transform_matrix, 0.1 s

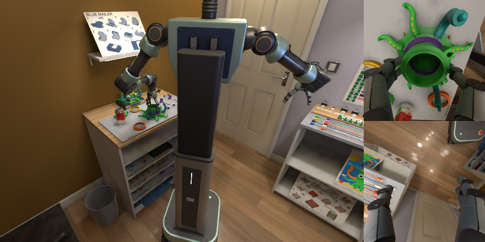R 424 -591 1078, 0 0 -100, 0 100 0, 126, tips 0 -75 146, 12 74 147, -12 74 147. L 338 417 939, 0 0 -100, -50 -87 -1, 85, tips 0 53 145, 12 -48 146, -12 -49 147. Base. Camera -841 -108 1625, 82 20 -54, 25 -97 1
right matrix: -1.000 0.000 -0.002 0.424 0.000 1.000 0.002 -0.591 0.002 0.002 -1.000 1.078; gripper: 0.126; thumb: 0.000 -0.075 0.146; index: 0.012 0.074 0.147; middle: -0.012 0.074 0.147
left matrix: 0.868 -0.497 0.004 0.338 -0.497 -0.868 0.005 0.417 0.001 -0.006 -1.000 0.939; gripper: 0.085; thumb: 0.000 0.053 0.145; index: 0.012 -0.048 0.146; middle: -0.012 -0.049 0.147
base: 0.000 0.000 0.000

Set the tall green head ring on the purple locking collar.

right matrix: -1.000 0.000 -0.003 0.424 0.000 1.000 0.002 -0.591 0.003 0.002 -1.000 1.078
left matrix: 0.868 -0.497 0.003 0.338 -0.497 -0.868 0.005 0.416 0.000 -0.006 -1.000 0.938; gripper: 0.070; thumb: 0.000 0.037 0.145; index: 0.012 -0.038 0.146; middle: -0.012 -0.036 0.147
